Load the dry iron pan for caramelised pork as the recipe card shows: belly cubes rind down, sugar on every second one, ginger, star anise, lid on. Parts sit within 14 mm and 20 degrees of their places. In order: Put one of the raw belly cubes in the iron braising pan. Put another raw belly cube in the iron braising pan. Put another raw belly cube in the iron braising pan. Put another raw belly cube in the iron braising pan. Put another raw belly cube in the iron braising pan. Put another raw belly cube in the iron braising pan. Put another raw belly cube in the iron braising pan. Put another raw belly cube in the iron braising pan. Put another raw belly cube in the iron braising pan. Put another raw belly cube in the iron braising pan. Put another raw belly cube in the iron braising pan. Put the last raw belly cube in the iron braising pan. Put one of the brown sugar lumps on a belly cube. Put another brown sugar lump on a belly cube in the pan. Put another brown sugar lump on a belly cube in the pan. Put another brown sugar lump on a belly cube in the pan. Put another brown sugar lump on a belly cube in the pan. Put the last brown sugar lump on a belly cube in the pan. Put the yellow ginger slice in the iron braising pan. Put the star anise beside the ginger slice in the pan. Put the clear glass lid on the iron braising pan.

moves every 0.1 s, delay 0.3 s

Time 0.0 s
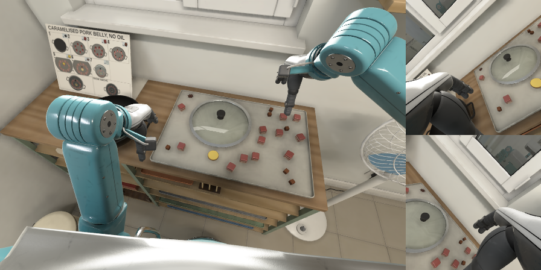C555 R554586343500600500507500600096t515488623i521606624m504606625e610564280 L465601318500600500493500400096t515512623i521394624m504394625e450610254 E505555

hold
E490495
E465484
E433470
E409459
E402456
E417462
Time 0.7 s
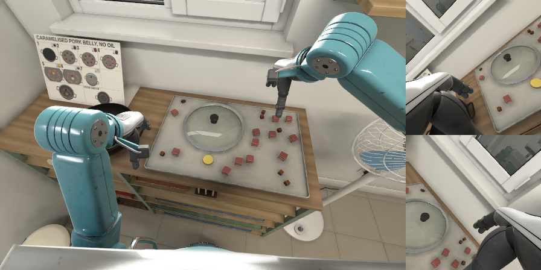C553 R545586346500600500499500600096t515488623i521606624m504606625e605565289 L458602314500600500501500400096t515512623i521394624m504394625e448611249 E500553

E447476
hold
hold
hold
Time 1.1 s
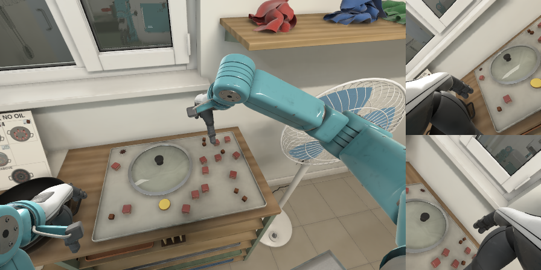C543 R498590352500600500461500592096t515488623i521606624m504606625e576568322 L430605289500600500539500408096t515512623i521394624m504394625e446614225 E478543

hold
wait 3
B502506503
B505516507
B509527512
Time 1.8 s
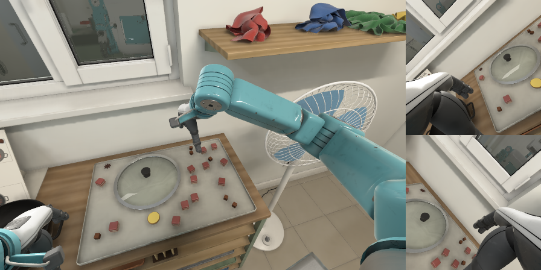C542 R491590351500600500456500590096t515488623i521606624m504606625e571569325 L427606284500600500544500410096t515512623i521394624m504394625e446615221 E474542

B512537517
B514545521
B516552524
B517557527
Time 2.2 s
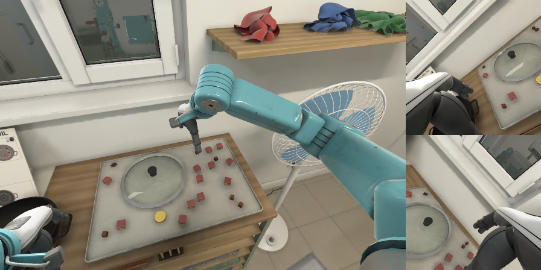C542 R491590351500600500456500590096t515488623i521606624m504606625e570569325 L426605284500600500544500410096t515512623i521394624m504394625e446615221 E474542

B518560528
B519560528
B518559527
B517556526
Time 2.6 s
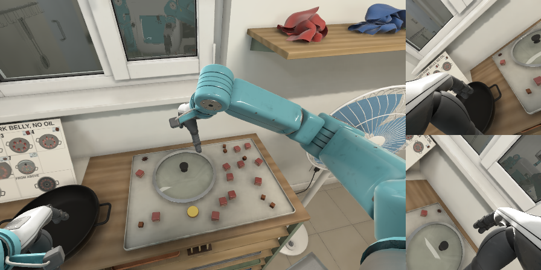C542 R491590351500600500456500590096t515488623i521606624m504606625e570569325 L427606284500600500544500410096t515512623i521394624m504394625e446615221 E474542

B515551524
B513544521
B511535517
B509525512
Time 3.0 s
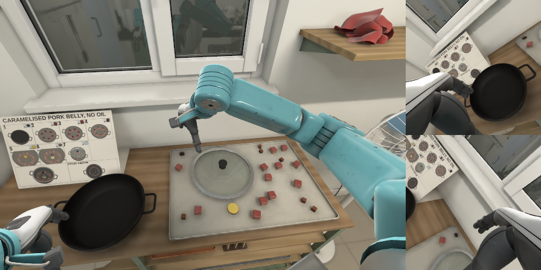C542 R491590351500600500456500590096t515488623i521606624m504606625e571569325 L427606284500600500544500410096t515512623i521394624m504394625e446615221 E474542

B505515507
hold
hold
hold
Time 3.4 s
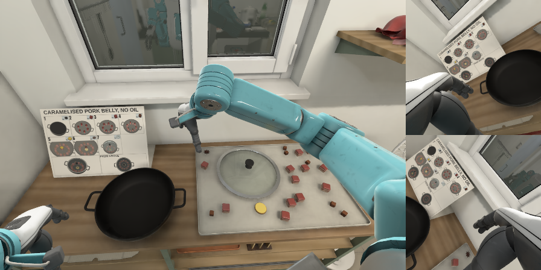C542 R492590351500600500456500590096t515488623i521606624m504606625e571569326 L427606284501600500544500410096t515512623i521394624m504394625e447615222 E474542

hold
hold
hold
hold
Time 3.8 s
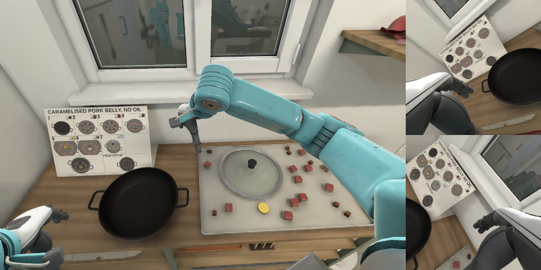C542 R491590351500600500456500590096t515488623i521606624m504606625e570569326 L426605284500600500544500410096t515512623i521394624m504394625e446615221 E474542

hold
hold
R510504501500497500500t500504501i500497501m500496500 L495500499
R522509503500494500500t500509501i500491501m500491500 L490500498e487500497
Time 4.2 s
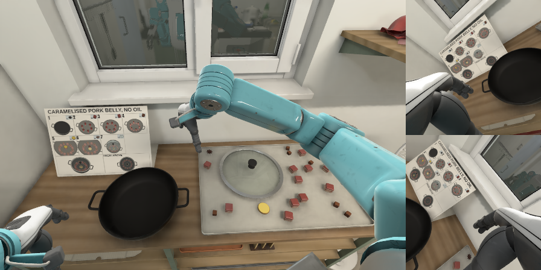C542 R491590351500600500456500590096t515488623i521606624m504606625e570569326 L427606284500600500544500410096t515512623i521394624m504394625e446615221 E474542

R538516505500489500500t500510501i500489501m500488500 L486500497e478500495
R549521506500485500500t500513500i500488500m500488500 L483500496e473499493
R557523507500484500500t500512500i500489500m500488500 L478500495e468498490
R560524507500483500500t500512500i500489500m500488500 L474500495e463495486
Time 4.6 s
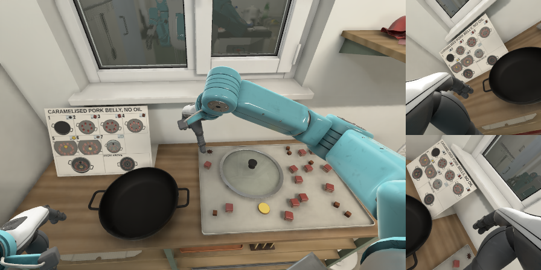C542 R496592352500600500452500588094t515492624i521601625m504602625e576569324 L425606284500600500544500410096t515512623i521394624m504394625e444615221 E474542

R560525507499482500500t500513500i500489500m500488500 L470500494e461493483
R559525507499482500500t500512500i500489500m500488500 L469500493e468493484
R559525507500483500500t500503500i500499500m500499500 L469500493
R560525508500483500500t501512498i500492499m500496499 L470500494
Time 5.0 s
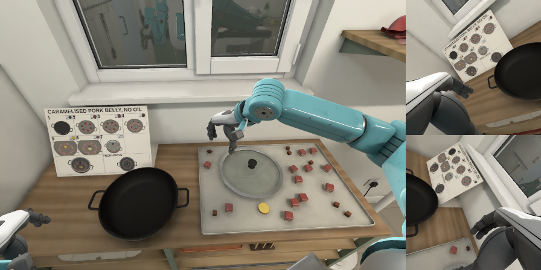C542 R518602354500600500433500574064t515507624i521586626m504587625e603563312 L415606282500600500544500410096t515512623i521394624m504394625e431614217 E474542

R560525508500483501500t500501500i500496500m500496500 L472500494
R560524508500482501500t500499500i500498500m500498500 L474500495
R559524508500482500500t500509499i500493499m500496500 L476501495
R557524507500483500500t500501500i500499500m500499500 L479500496
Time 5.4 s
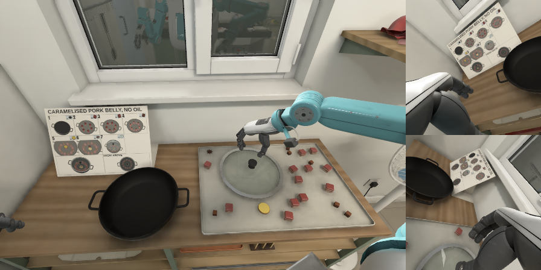C542 R544613358501600499416501555046t515518624i521578625m504579625e617550300 L402606279501600500544500410096t515512623i521394624m504394625e420612211 E474542

R549521506501485500500t500506499i500495499m500497499 L484500497
R540517505501487500500t500495500i500503500m500500501 L488500498
R529512504500490499500t500496500m500500501 L490500498
R519509502500494499500t500496501i500503501 L492500498
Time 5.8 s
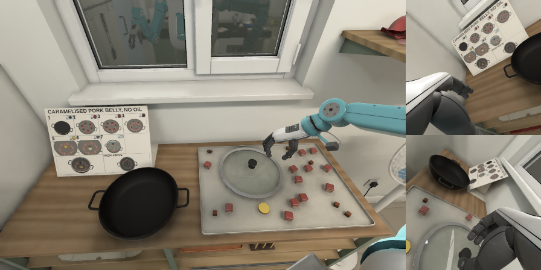C542 R570623361500600499405500533033t516524624i521571625m504574625e620547297 L392606277501600500544500410096t515512623i521394624m504394625e416610209 E474542

R509504501500497499500 L495500499
R503501500m500500499
hold
hold
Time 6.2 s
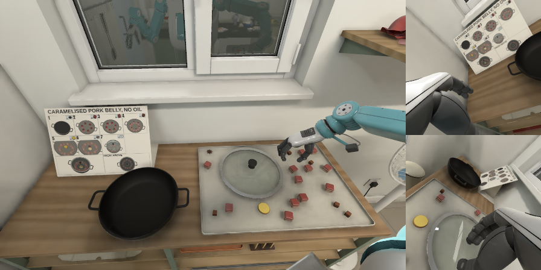C542 R583628363500600500402500518038t515520624i521573625m504574626e618552298 L388606276500600500544500410096t515512623i521394624m504394625e415609208 E474542

hold
hold
Re501500500 Le498502503
R500499500e501500500 L500499500e496504505
Re502501499 L500499500e494506507
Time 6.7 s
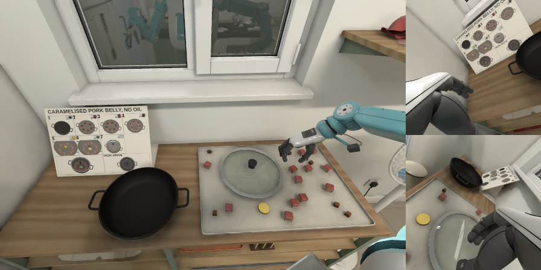C542 R584629363500600500402500518039t515520624i521574626m504574625e618552299 L387606276500600500544500410096t515512623i521394624m504394625e414609208 E474542

Re502502499 Le494506508
Re502503499 Le493507509
Re502502499 Le491508510
Re502503499 Le489508510
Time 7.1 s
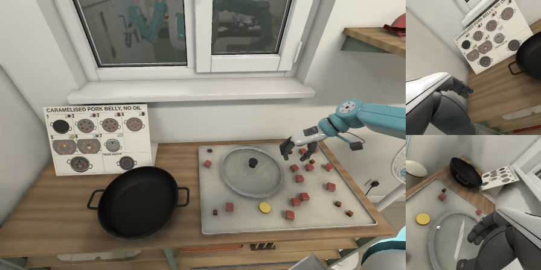C542 R584626362501600500402500518039t515520624i521574626m504574625e619549298 L388603275500600500544500410096t515512623i521394624m504394625e413608209 E474542

Re502504499 L500499500e483506506
Re502504499 Le473502498
Re502504498 Le467498493
Re501505498 Le466496493
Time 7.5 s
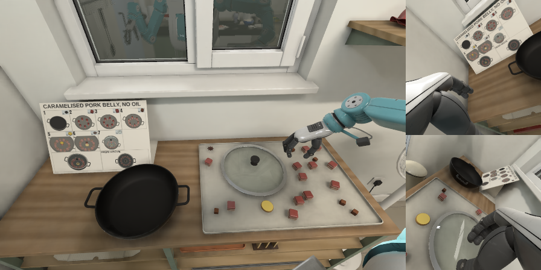C542 R585620361501600500402501518039t515520624i521574626m504574625e620545296 L388597273500600500544500410096t515512623i521394624m504394625e411606211 E474542

R500498501e501505498 Le468495494
Re500505498 L500499500500500500500e470495496
Re500505498 Le472494497
Re500505498 Le475494498
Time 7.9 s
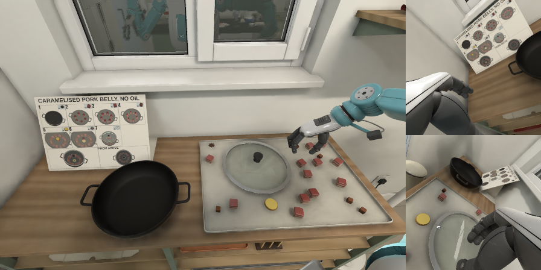C542 R586612359501600500402501518039t515520624i521574626m504574625e622539293 L390589271500600500544500410096t515512623i521394624m504394625e399598207 E474542

Re499505498 Le477494498
R500500500e499505498 Le479494499
Re498506498 Le481495499
Re498506498 Le483496501
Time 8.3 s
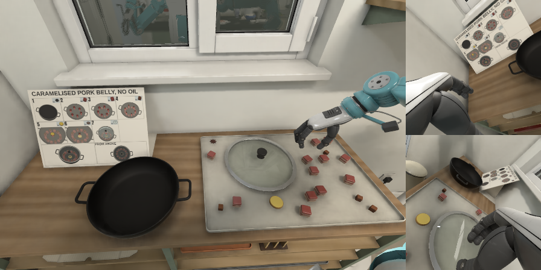C542 R587603356501600500402501518039t515520624i521574626m504574625e623532289 L391579268500600500544500410096t515512623i521394624m504394625e389586202 E474542

Re498506498 Le485497502
Re497507498 Le487498503
Re497507498 Le488498503
Re497507498 L499501500e488498503
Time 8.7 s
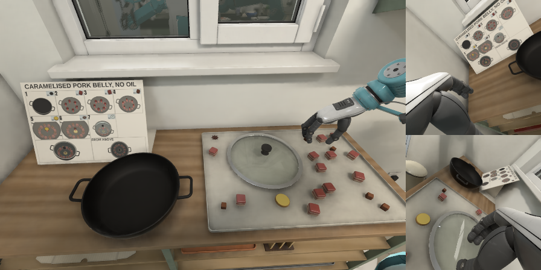C542 R589594353501600500402500518039t515520624i521574626m504574625e624525285 L393571265500600500544500410096t515512623i521394624m504394625e382575199 E474542

Re496508498 Le489498504
Re496508498 Le489498504
R500500500e495508498 Le490498505
Re495509498 L500500500e491500506
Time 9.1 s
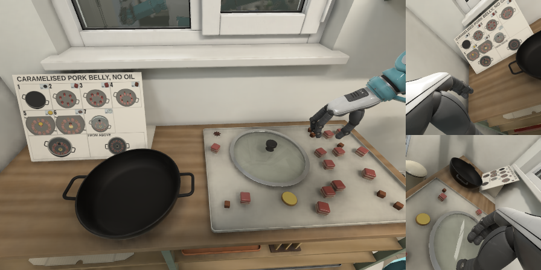C542 R591585349501600500402501518039t515520624i521574626m504574625e625519281 L394562261500600500544500410096t515512623i521394624m504394625e378565196 E474542

R500501500e495510498 Le492500506
Re496509498 Le494500504
Re496507499 Le495499503
Re497506499 Le496499502
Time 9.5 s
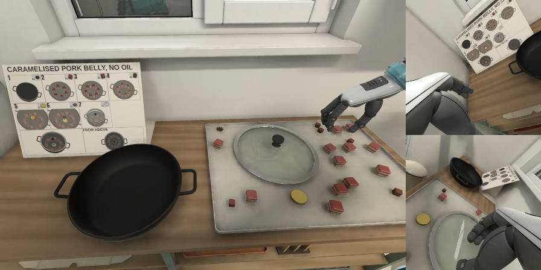C542 R593576345501600500402501518039t515520624i521574626m504574625e625513276 L396553257500600500544500410096t515512623i521394624m504394625e376555194 E474542

R500501500e497506500 L500501501e497500501
Re498505500 L500501501e498500501
Re498504500 L500501500e498501501
L500501500
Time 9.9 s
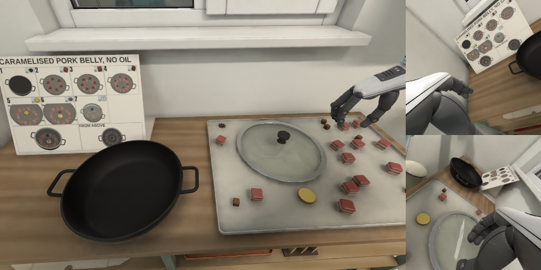C542 R594569342500600500402500518039t515520624i521574626m504574625e624510272 L398546254500600500544500410096t515512623i521394624m504394625e375549193 E474542

R500501500
hold
hold
hold
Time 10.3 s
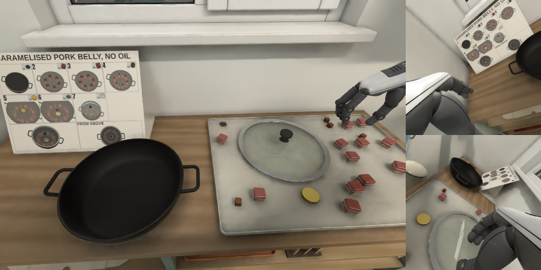C542 R595567341500600500402500518039t515520624i521574626m504574625e624509270 L398544253500600500544500410096t515512623i521394624m504394625e375546192 E474542

R508508502500499500500e503511503
R517517504500498500500e507522505
R528529506500496501500e509532509
R536536508500495500500e507532514
R536536508499495500500e502526517
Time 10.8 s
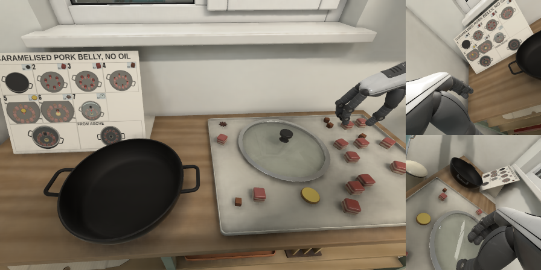C542 R596568341500600500401500517039t515520624i521574626m504574625e625511271 L398544253500600500544500410096t515512623i521394624m504394625e375546193 E474542

R532532506499496499500
R523524504500497499500
R515515503
R508507502
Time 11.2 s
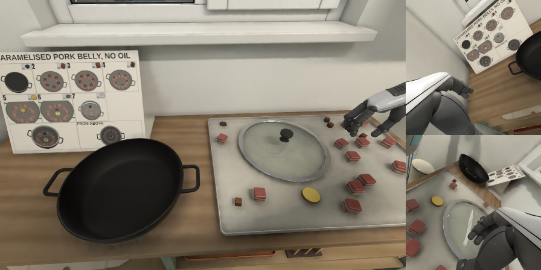C542 R609581344499600500401499511039t515520624i521574626m504574625e627523276 L398543253500600500544500410096t515512623i521394624m504394625e375546192 E474542

hold
hold
hold
R498506499
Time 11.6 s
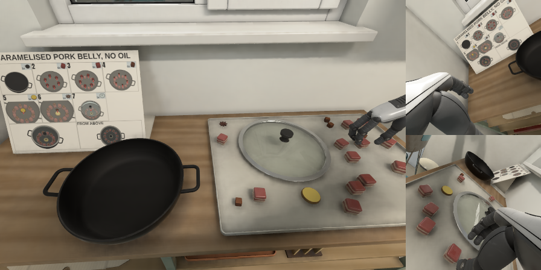C542 R617588345499600500400499508039t515520624i521574626m504574625e627528280 L398543253500600500544500410096t515512623i521394624m504394625e375546193 E474542

R496514499
R494522498
R494526498500499500500
R495525499
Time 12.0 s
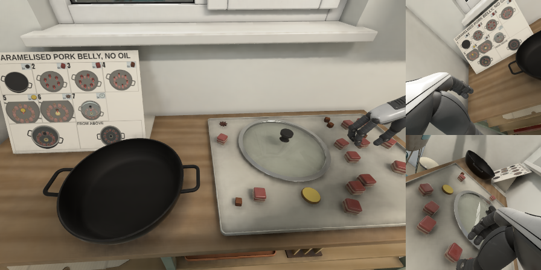C542 R616590345500600500400500508039t515520624i521574626m504574625e627528280 L398543253500600500544500410096t515512623i521394624m504394625e375546193 E474542

R498522500t500503500i500496500m500498500
R499516500t500505500i500494500m500496500
R500510500t500505500i500494500
R500505500t500505500i500494500m500496501
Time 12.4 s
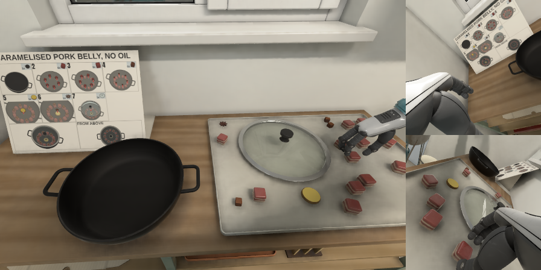C542 R614600345500600500400500507039t515520624i521574626m504574625e627530281 L398543253500600500544500410096t515512623i521394624m504394625e375546193 E474542

Rt500504500i500494500m500496501
Rt500501500i500498500m500495500
R500499499t500499500m500494500
R500491500t500502499i500496499m500499499
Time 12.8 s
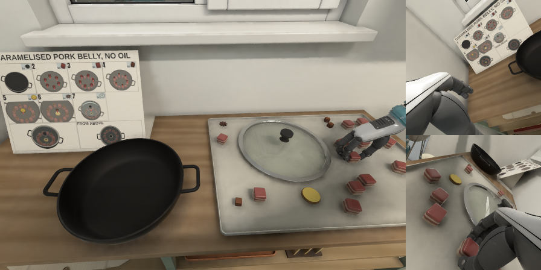C542 R614604345500600500400500507028t516525625i521567626m504569626e627532282 L398543253500600500544500410096t515512623i521394624m504394625e375546193 E474542

R499479500t500508498i500493498m500499499
R493465499500498500500t500514497i500491498m500498499
R483456496500494500500t501516496i499490497m500496498
R468460493500489500500
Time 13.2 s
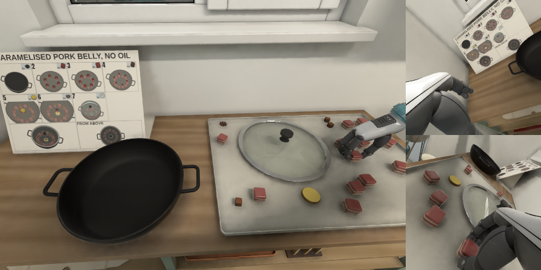C542 R614601345500600500400500507026t516524625i521565626m504566626e627531282 L398543253500600500544500410096t515512623i521394624m504394625e375546192 E474542

R454469491500484500500t502514497
R445480490500481500500m500496499
R442489489499479501500
R441496488499479501500
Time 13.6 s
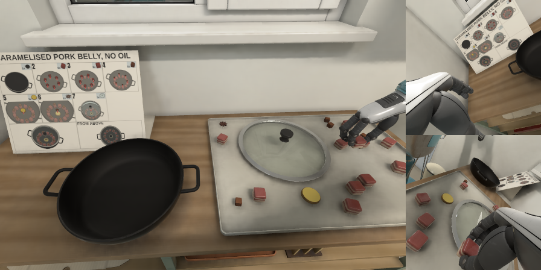C542 R604585343500600500400500496023t515527624i521564626m504566625e627526278 L398543253500600500544500410096t515512623i521394624m504394625e375546193 E474542

R440499489500479501500
R440500489500479501500
R440500488500479501500
R440500489500480501500
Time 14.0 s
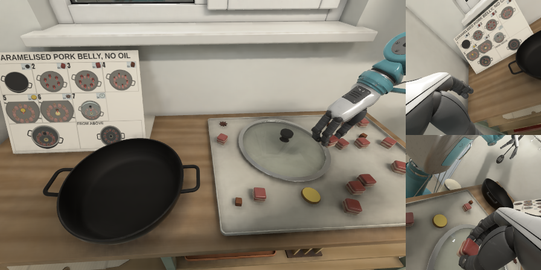C542 R579581337501600500406501466023t515526624i521564626m504565625e626530283 L398543253500600500544500410096t515512623i521394624m504394625e375546193 E474542

R440499489500480500500
R440500489500479500500
R440500488500479501500
R439500488499479501500e448510535
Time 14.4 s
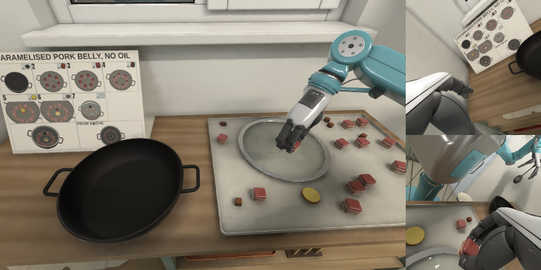C542 R553581332500600500421500439023t515526624i521564626m504565625e618548298 L398543253500600500544500410096t515512623i521394624m504394625e375546193 E474542

R439500488500479501500e449496532
R440500488500479500500e447490529
R440500488500479500500e444487525 Le500499497
R440500489500480501500e441486519
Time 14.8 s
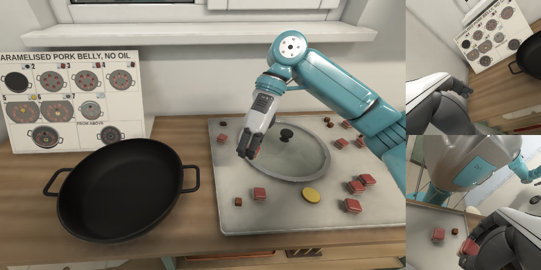C542 R528580327500600500443500418023t515526624i521564626m504565625e596560314 L398543253500600500544500410096t515512623i521394624m504394625e375546193 E474542

R441501488500480501500e438486513
R442503488500480501500e437484508
R444505489500481501500e437484502
R452507491501483501500e444488497
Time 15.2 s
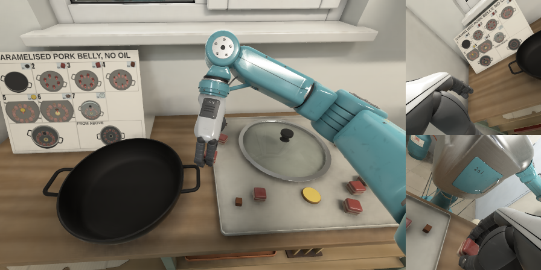C542 R502580322500600500471500404023t515526624i521564626m504565625e572555325 L398543253500600500544500410096t515512623i521394624m504394625e375546192 E474542

R462509492501487501500e456488495
R475511495500492501500
R486510498500496501500
R495507499500498501500
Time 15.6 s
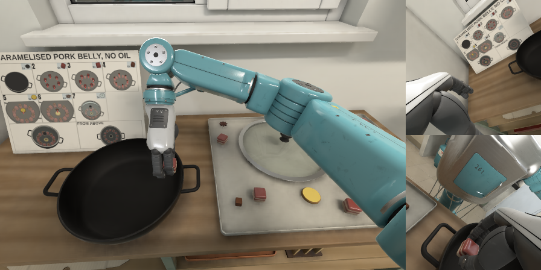C542 R480583317500600500498500400023t515526624i521564626m504565625e545549326 L398543253500600500544500410096t515512623i521394624m504394625e375545192 E474542

hold
hold
hold
R500506501
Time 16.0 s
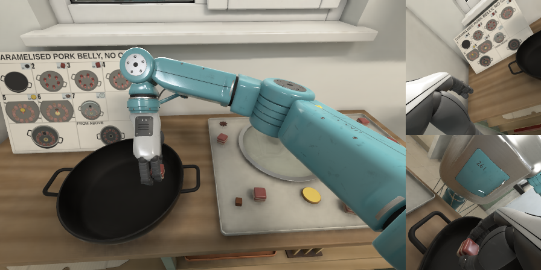C542 R475586316500600499504499400023t515526624i521564626m504565625e537548324 L399543253500600500544500410096t515512623i521394624m504394625e375545192 E474542

R500513501
R500522501
R500528501501500499500
R500527501
R500523500
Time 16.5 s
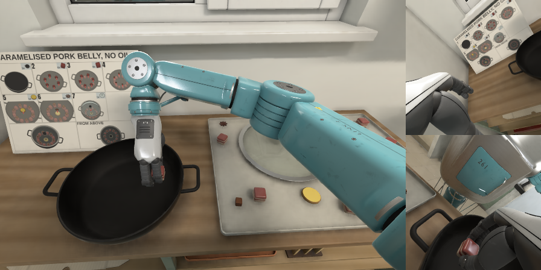C542 R475589316499600499504499400023t515526624i521564626m504565625e537549324 L399543253500600500544500410096t515512623i521394624m504394625e375545192 E474542

R500517500
R500511500t501510498i500492498m500498500e501502500
R500506500t500503500i500497500m500499500e501499500
Rt500499500i500501500m500501500
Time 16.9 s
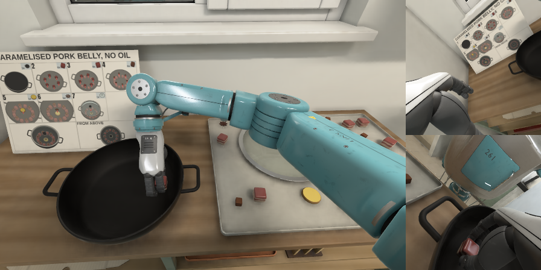C542 R475600316500600500504500400023t515526624i521564626m504565625e537555323 L399543253500600500544500410096t515512623i521394624m504394625e375545192 E474542

Rt500499500i500501500
R500499500t500499499i500502499m500502499
R500491500t500498500i500502500m500503500
R501481500t500496500i500507500m500505500
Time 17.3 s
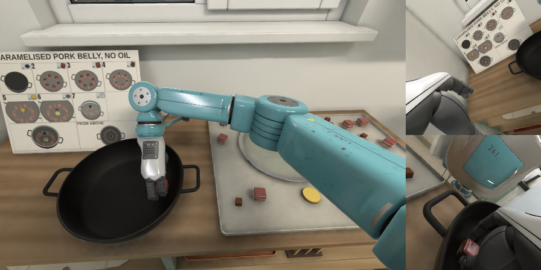C542 R475603317500600500504500400025t515525625i521565626m504566626e537556323 L398543253500600500544500410096t515512623i521394624m504394625e375545192 E474542

R508468499i500506500
R517460498501501500500t500499500i500503500m500502500
R533463498502502500500t501499500i500503500m500503500e535484509
R546473497503502500500i500502500e549488508
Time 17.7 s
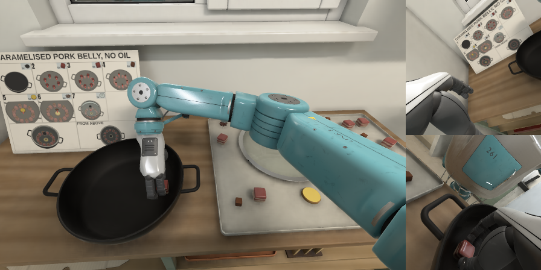C542 R475599317500600500504500400031t515522624i521568626m504569625e537554323 L398543253500600500544500410096t515512623i521394624m504394625e375545192 E474542

R555483496503502500500e557493504
R558491495503503500500t500499500e560497499
R559497495503503499500e560499494
R559501495503503499500e559500489
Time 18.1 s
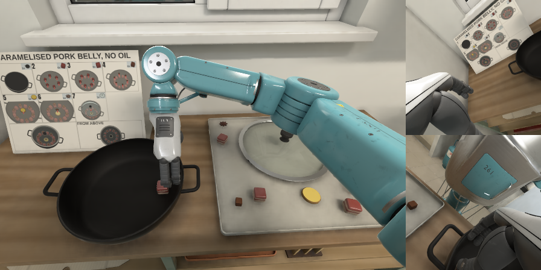C542 R488585316500600504502504400038t515520625i521573626m504573625e551548326 L398543253500600500544500410096t515512623i521394624m504394625e375546192 E474542

R557503495503503499500e556500485
R554504496502503499500e553499481
R546507496502502499500e547499479
R537509497502502499500
